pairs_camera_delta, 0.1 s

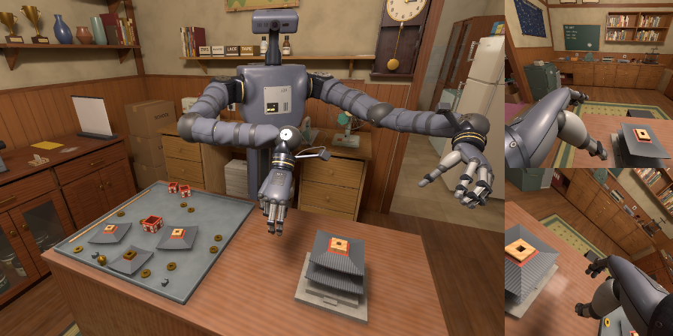R 73 142 661, 0 91 40, -36 38 -85, 61, tips 15 9 125, 24 84 125, 6 85 125, -10 41 64, -22 40 56. L 423 47 563, -66 74 11, -1 -16 99, 96, tips 15 12 123, 21 -106 124, 4 -106 125, -13 -107 122, -28 -104 102. Base. Camera 580, -1 -91 -42

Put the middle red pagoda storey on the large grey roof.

R: position x=-57 y=-5 z=+26 rotation rx=+0.8 ry=+0.0 rz=+0.1 grip=+1 thumb thumb_x=+0 thumb_y=+0 thumb_z=+0 index index_x=+0 index_y=+0 index_z=+0 middle middle_x=+0 middle_y=+0 middle_z=+0 ring ring_x=+0 ring_y=+0 ring_z=+1 little little_x=+0 little_y=+0 little_z=+2 | L: position x=+0 y=+0 z=+0 | base forward=+0 left=+0 turn_left=+0.0
